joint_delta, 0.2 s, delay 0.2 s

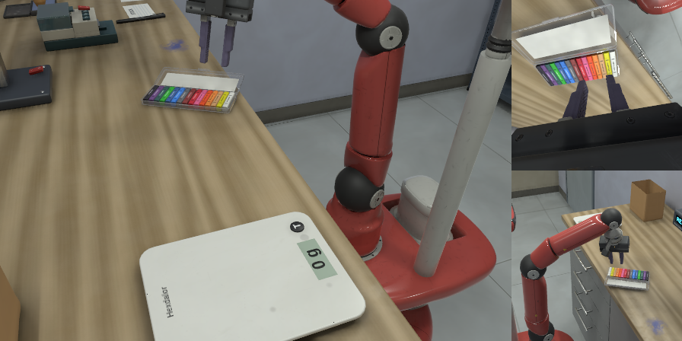R joints -19 -7 -32 69 9 107 -69, 383 -64 985, 21 16 -96, -85 52 -10, 30. Torso joints 195. Camera 579 697 1312, -27 -75 -60, -94 34 0

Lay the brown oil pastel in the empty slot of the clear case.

done
